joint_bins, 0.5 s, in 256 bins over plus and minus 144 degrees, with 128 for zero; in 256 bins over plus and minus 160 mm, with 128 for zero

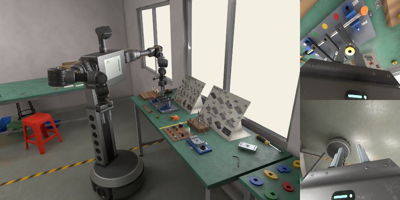R joints 114 71 -120 130 -80 2 -22, 363 -432 218, 0 0 -100, -17 -98 0, 41. L joints 96 65 -118 123 -69 -10 148, 381 415 131, 0 0 -100, -4 100 0, 27. Torso joints 811. Base. Camera 1220 -1357 810, -46 81 -36, 88 47 -7

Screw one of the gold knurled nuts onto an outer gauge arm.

128 128 128 128 128 128 128 95 127 128 128 128 129 128 128 1 128 128 128 128
